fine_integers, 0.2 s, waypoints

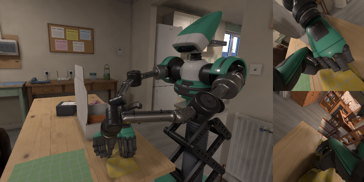R 542 116 817, 1 1 -100, 6 100 1, 32, tips 15 23 124, 21 70 125, 4 71 125, -12 71 121, -27 73 109. L 630 113 828, -1 -1 -100, 0 100 -1, 0, tips 14 -40 124, 21 -51 126, 4 -51 125, -13 -47 122, -28 -49 109. Base. Camera 796 638 1205, -47 -86 -21, -88 47 3
54239,11625,81749,898,31311,196,3224,1512,2319,12405,2107,7033,12540,400,7054,12517,-1234,7070,12138,-2742,7293,10938,62999,11269,82782,52,-31336,152,0,1378,-3966,12396,2129,-5089,12575,440,-5148,12492,-1271,-4710,12190,-2782,-4872,10906,0,0,0

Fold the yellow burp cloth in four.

54419,11635,81655,904,31306,187,3207,1528,2288,12407,2104,7056,12537,403,7077,12512,-1232,7077,12135,-2740,7310,10938,62994,11265,82779,51,-31336,156,0,2019,-7613,10380,1878,-2854,11463,492,-4120,11912,-1271,-4703,12190,-2768,-4859,10900,5,19,3
